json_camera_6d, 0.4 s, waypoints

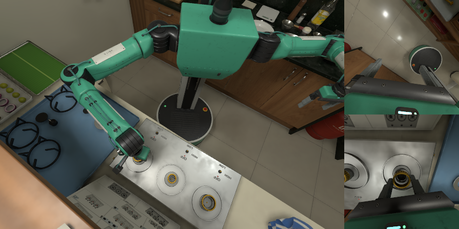R -153 185 699, -7 46 89, -94 -32 9, 49. L 670 -41 737, -7 46 89, -100 -8 -4, 110. Base. Camera 833, 7 -46 -89
{"right": {"position": [-0.153, 0.185, 0.699], "rotation": [-0.331, 0.828, -0.452, -0.941, -0.325, 0.094], "gripper": 0.049}, "left": {"position": [0.670, -0.041, 0.737], "rotation": [-0.055, 0.886, -0.461, -0.996, -0.080, -0.035], "gripper": 0.110}, "base": [0.000, 0.000, 0.000]}

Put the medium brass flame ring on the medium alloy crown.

{"right": {"position": [-0.153, 0.190, 0.708], "rotation": [-0.331, 0.827, -0.453, -0.941, -0.325, 0.094], "gripper": 0.039}, "left": {"position": [0.670, -0.041, 0.737], "rotation": [-0.055, 0.886, -0.461, -0.996, -0.080, -0.036], "gripper": 0.110}, "base": [0.000, 0.000, 0.000]}
